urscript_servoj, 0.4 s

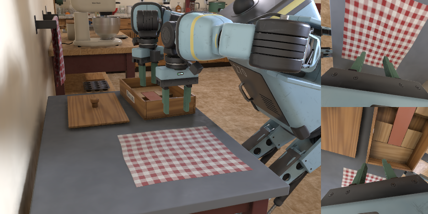R joints 136 21 -92 103 -78 89 -43, 470 -41 134, -1 1 -100, -82 -57 0, 44. L joints 140 51 -98 124 -80 88 -10, 432 207 115, 0 0 -100, 99 13 0, 51. Torso joints 289. Base. Camera 651 1035 416, -19 -92 -33, -98 20 0
servoj([2.3767, 0.3666, -1.6066, 1.7997, -1.3700, 1.5567, -0.7475]) # right
rq_move(153) # right
servoj([2.4356, 0.8863, -1.7119, 2.1614, -1.3945, 1.5283, -0.1801]) # left
rq_move(138) # left
set_torso([0.289])
set_base([0.000, 0.000, 0.0000])

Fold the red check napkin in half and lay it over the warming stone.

servoj([2.3759, 0.1437, -1.6155, 1.6635, -1.3662, 1.5321, -0.3688]) # right
servoj([2.4348, 1.1164, -1.7101, 2.1658, -1.4122, 1.5855, -0.4376]) # left
rq_move(147) # left
set_base([0.000, 0.000, 0.0001])
